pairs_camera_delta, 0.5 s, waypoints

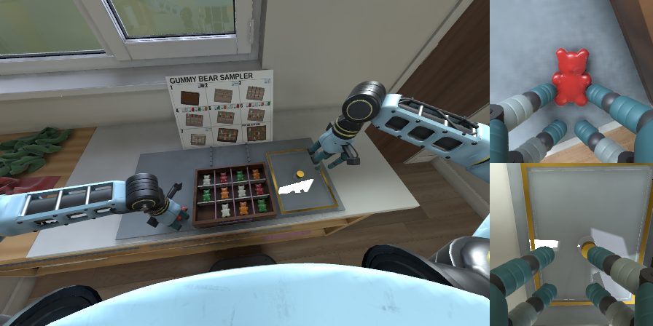R 252 -5 530, 0 56 83, -99 10 -7, 26, tips 19 -22 132, 19 21 131, -19 21 131, -19 -21 131. L -238 195 557, -1 58 81, 93 31 -21, 24, tips 18 20 131, 19 -20 131, -19 -12 131, -19 11 131. Base. Camera 593, 0 -56 -83

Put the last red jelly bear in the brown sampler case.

R: position x=+0 y=+0 z=+0 grip=+1 index index_x=+0 index_y=+0 index_z=+0 middle middle_x=+0 middle_y=+0 middle_z=+0 ring ring_x=+0 ring_y=-1 ring_z=+0 | L: position x=+0 y=+2 z=+2 rotation rx=-0.5 ry=+0.1 rz=+0.2 grip=-15 thumb thumb_x=+0 thumb_y=-2 thumb_z=-1 index index_x=+0 index_y=+4 index_z=-1 middle middle_x=+0 middle_y=+7 middle_z=-2 ring ring_x=+0 ring_y=-7 ring_z=-2 | base forward=+0 left=+0 turn_left=+0.0
